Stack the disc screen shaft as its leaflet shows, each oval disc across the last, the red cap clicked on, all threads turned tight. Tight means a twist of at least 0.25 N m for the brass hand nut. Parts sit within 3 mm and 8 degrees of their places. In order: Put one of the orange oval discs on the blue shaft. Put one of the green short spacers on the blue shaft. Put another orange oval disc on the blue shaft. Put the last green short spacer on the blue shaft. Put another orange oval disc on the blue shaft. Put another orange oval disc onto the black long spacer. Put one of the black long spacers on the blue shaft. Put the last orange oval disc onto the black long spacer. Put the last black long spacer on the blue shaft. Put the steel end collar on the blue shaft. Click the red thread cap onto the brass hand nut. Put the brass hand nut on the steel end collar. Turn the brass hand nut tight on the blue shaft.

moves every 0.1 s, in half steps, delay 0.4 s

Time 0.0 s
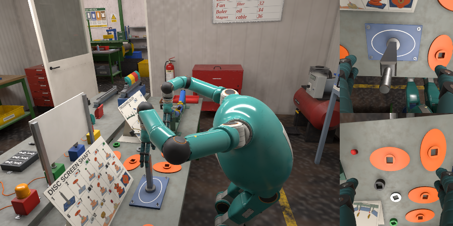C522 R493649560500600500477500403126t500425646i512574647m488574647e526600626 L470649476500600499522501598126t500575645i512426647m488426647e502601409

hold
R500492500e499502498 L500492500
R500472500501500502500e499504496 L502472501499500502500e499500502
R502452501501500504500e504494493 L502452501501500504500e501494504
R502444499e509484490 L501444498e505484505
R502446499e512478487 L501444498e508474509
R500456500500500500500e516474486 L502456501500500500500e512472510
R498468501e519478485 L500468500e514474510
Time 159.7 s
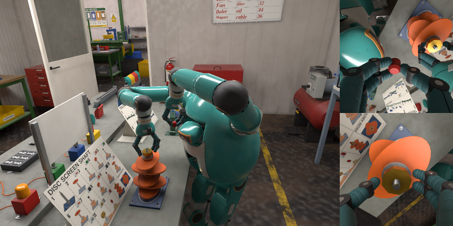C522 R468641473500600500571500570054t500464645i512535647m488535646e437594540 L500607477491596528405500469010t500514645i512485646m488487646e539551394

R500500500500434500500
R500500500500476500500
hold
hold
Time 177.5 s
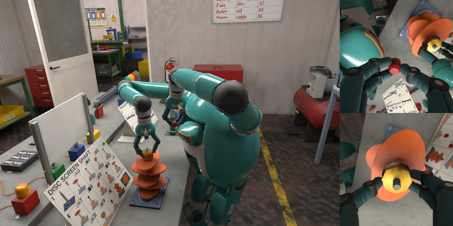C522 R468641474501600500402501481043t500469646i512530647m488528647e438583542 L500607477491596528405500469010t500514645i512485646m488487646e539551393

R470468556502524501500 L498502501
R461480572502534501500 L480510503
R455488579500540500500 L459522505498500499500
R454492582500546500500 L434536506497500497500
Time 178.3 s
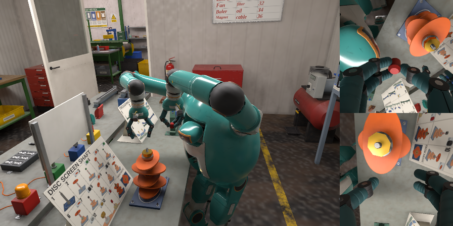C522 R457627493500600500401500511059t500461646i512537647m488537646e439575568 L494610477491596527405500470010t500514645i512485646m488487646e532554396

R457494577502548499500 L429542507t500480490i500518492m500515494
R456494581501548498500 L455538504
R453492584500548500500 L477530502
R452492588500548500500 L491518502500498500500t500483492i500516493m500513495
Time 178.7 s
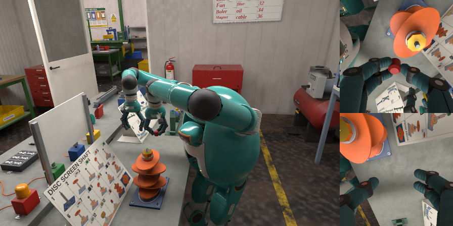C522 R447625511500600499412500547059t500461646i512537647m488537646e446574587 L474622479495597525405503470010t500514645i512485646m488487647e518561404

R453492586502542501500 Lt500487494i500513494m500510496
R461494570502530501500
R472496548500518500500
R485498523500508500500 L501500498i500513495
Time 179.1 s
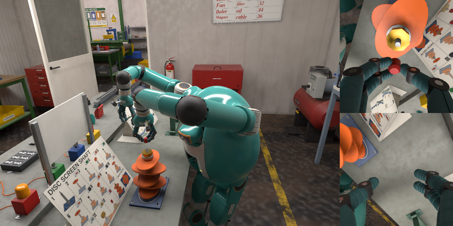C522 R437624529501600499435501576059t500461646i512537647m488537646e456574603 L466629480495597524405503470010t500513645i512485646m488487646e513565406

hold
R500500500501500502500
hold
hold
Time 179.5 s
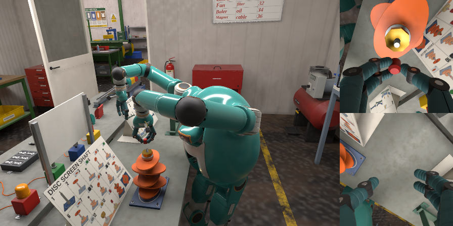C522 R430623543501600499452501588059t500461646i512537647m488537646e462574610 L466629480495597524405503469010t500514645i512485645m488487646e513565406

L502500492
L505500483499500502500
L506500479
L506500479499500502500
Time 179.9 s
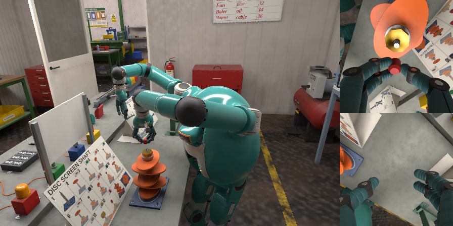C522 R429623543500600500452500588059t500461646i512537647m488537646e462574610 L466629480495597524405503469010t500514645i512485646m488487646e513565406

L505504481
L504508485
L503514490e506500493
L501518496
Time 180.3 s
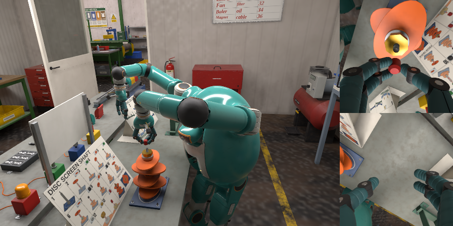C522 R430623543500600500452500588059t500461646i512537647m488537646e462574610 L467629476494597524405502469010t500514645i512485646m488487646e516565403

L500518500
L500520500
L500512500
hold
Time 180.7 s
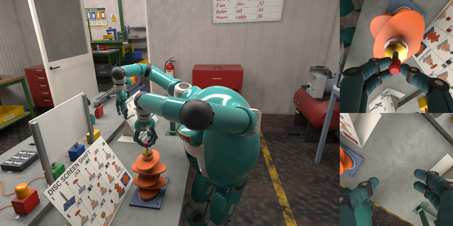C522 R430623543500600500452500588059t500461646i512537647m488537646e462574610 L468632473494597524405502469010t500514645i512485646m488487646e517566401

hold
L500506500
L500512500
L500516500t500485494m500511496
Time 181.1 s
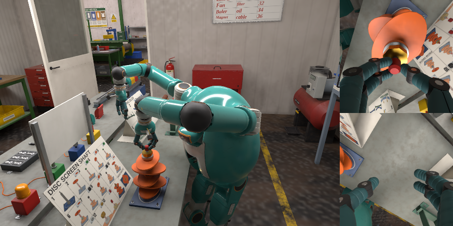C522 R429623543500600500452500588059t500461646i512537647m488537646e462574610 L468635473494597524405502469010t500514645i512485646m488487646e517567401

L500520500t500483493i500515494m500512496
R498500499 Lt500482492i500517493m500514495
Lt500480490i500516494m500516493
hold
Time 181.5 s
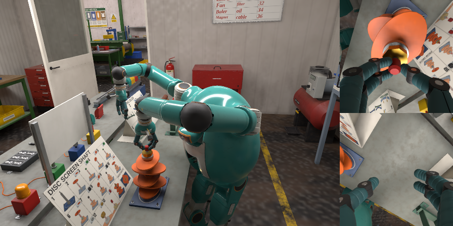C522 R430623543500600500452500588059t500461646i512537647m488537646e462574610 L468635473494597524405501469010t500513645i512485646m488487646e517568401

hold
L502510501
L502504501
L499498502
L501494502
L501492502
hold
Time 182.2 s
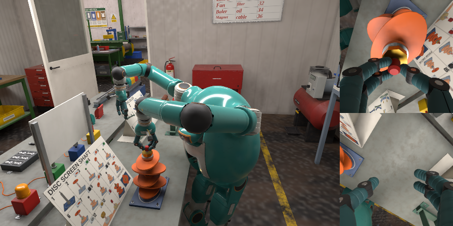C522 R430623543500600500452500588059t500461646i512537647m488537646e461574610 L468636473494597524405501469009t500513644i512485645m488488646e516568401

hold
Lt500490496i500508498m500508497
Lt500499500i500501500m500501500
Lt500501500i500499500m500499500
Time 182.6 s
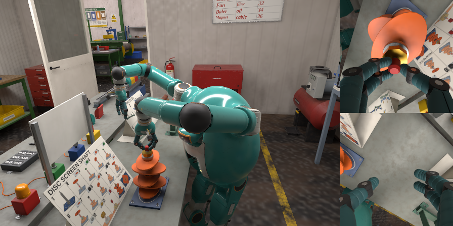C522 R429622543500600500452500588059t500461646i512537647m488537646e462574610 L468635473494597523405502469010t500513645i512485646m488488646e516568401

Lt500502500i500497500m500497500
Lt500503499i500496499m500496499
Lt500508499i500492499m500490499
Lt500510500i500491500m500490500
Li500495501
Lt500504501
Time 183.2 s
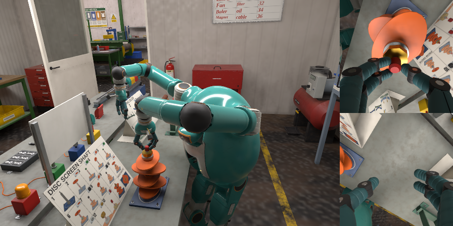C522 R429622543500600500452500588059t500461646i512537647m488537646e462574610 L468634473494597524405502469015t500516645i512482646m488486647e517568401

hold
L501490498
L501472498e508482502
L504456499e512474501
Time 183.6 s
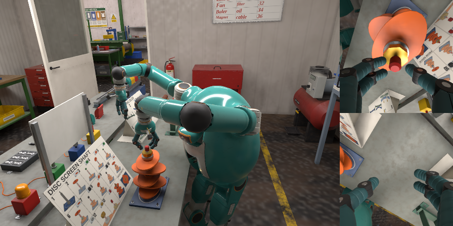C522 R429623543500600500452500588059t500461646i512537647m488537646e462574610 L468634474494597524405502469033t500526645i512474646m488476646e516568401

L513452498e518474497
L522458496
L531462494
L544462490
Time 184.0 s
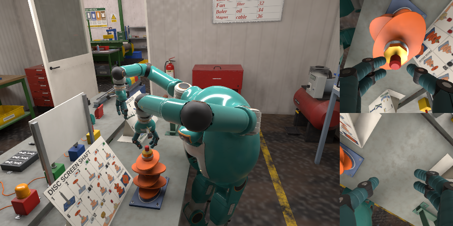C522 R429623543500600500452500588059t500461646i512537647m488537646e462574610 L468630473494597524405502469034t500526646i512475647m488475646e518564401

L560458486
L566458486
L558466487e544476483
L536478491
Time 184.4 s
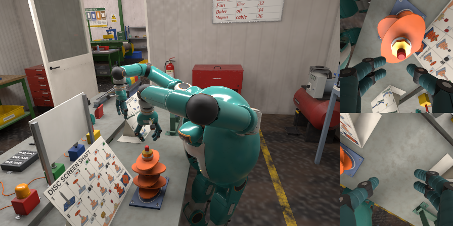C522 R429623543500600500452500588059t500461646i512537647m488537646e461574610 L474621472494597524405502469034t500526646i512475647m488475646e524560398

hold
L502500501
L500500500
hold
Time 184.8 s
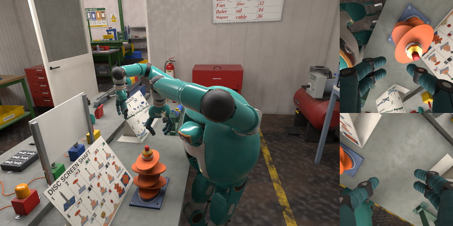C522 R430622543500600500452500588059t500461646i512537647m488537646e462574610 L486612469493597524405501469034t500526646i512475647m488475646e533555394

hold
hold
hold
hold
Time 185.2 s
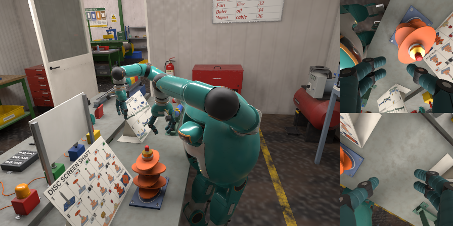C522 R429623543500600500452500588059t500461646i512537647m488537646e461574610 L487612469494597524405502469034t500526646i512475647m488475646e534555394

hold
hold
hold
hold
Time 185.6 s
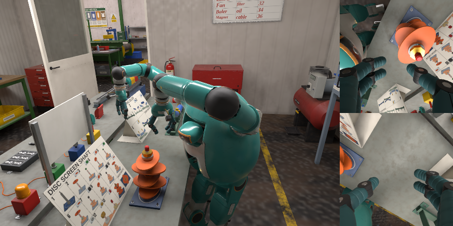C522 R429623543500600500452500588059t500461646i512537647m488537646e461574610 L487612469494597524405502469034t500526646i512475647m488475646e533555394

hold
hold
hold
hold
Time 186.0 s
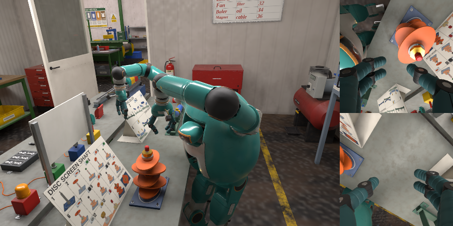C522 R429623543500600500452500588059t500461646i512537647m488537646e461574610 L487612469494597524405502469034t500526646i512475647m488475646e533555394

done
